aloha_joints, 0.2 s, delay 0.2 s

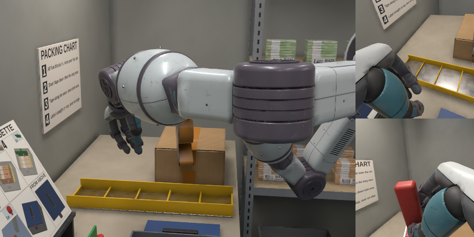R joints 36 3 -44 128 -63 -103 81, 612 -56 333, 81 -11 -58, 25 -82 51, 17, tips 16 36 153, 30 73 155, 6 73 155. L joints 111 71 -102 108 109 -47 4, 638 278 285, -19 -29 -94, -85 52 1, 14, tips 21 -41 153, 30 -75 154, 6 -75 154. Torso joints 541. Base. Camera 107 1297 660, 36 -90 -25, -93 -37 1
[1.940, 1.240, -1.778, 1.881, 1.899, -0.823, 0.078, 0.11, 0.021, -0.041, 0.153, 0.030, -0.075, 0.154, 0.006, -0.075, 0.154, 0.626, 0.059, -0.761, 2.242, -1.099, -1.793, 1.409, 0.14, 0.016, 0.036, 0.153, 0.030, 0.073, 0.155, 0.006, 0.073, 0.155, 0.541, 0.000, 0.000, 0.000]

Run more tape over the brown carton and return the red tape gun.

[1.936, 1.240, -1.780, 1.879, 1.902, -0.821, 0.074, 0.12, 0.021, -0.041, 0.153, 0.030, -0.075, 0.154, 0.006, -0.075, 0.155, 0.701, 0.017, -0.779, 2.242, -1.141, -1.852, 1.299, 0.01, 0.021, 0.063, 0.145, 0.029, 0.059, 0.149, 0.007, 0.061, 0.149, 0.542, 0.000, 0.000, 0.000]
